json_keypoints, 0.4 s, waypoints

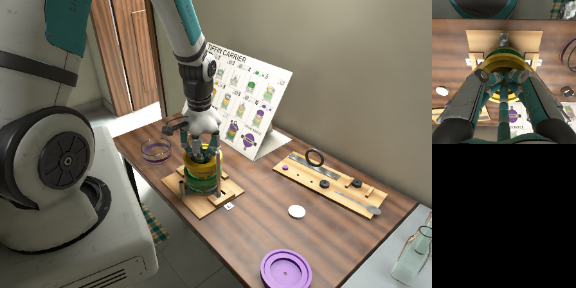R 390 262 875, -1 0 -100, 66 75 0, 13, tips 0 -15 146, 14 -5 146, 9 11 147, -8 11 146, -13 -5 146. Base. Camera 132 -368 1384, 35 74 -57, 89 -45 -3
{"arm": {"points": [390.8, 262.1, 995.4, 379.1, 249.6, 875.5, 400.9, 274.3, 875.3], "thumb": [0.0, -15.2, 146.0], "index": [14.1, -5.3, 146.1], "middle": [8.7, 11.2, 146.6], "ring": [-8.2, 11.3, 146.1], "little": [-13.2, -4.7, 146.4]}, "base": [0.0, 0.0, 0.000]}

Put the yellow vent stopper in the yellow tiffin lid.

{"arm": {"points": [390.7, 261.7, 994.5, 378.8, 248.8, 874.5, 401.4, 274.4, 874.4], "thumb": [0.0, -16.2, 146.0], "index": [15.2, -5.2, 146.1], "middle": [8.8, 12.3, 146.6], "ring": [-8.2, 12.3, 146.1], "little": [-14.2, -4.7, 146.4]}}
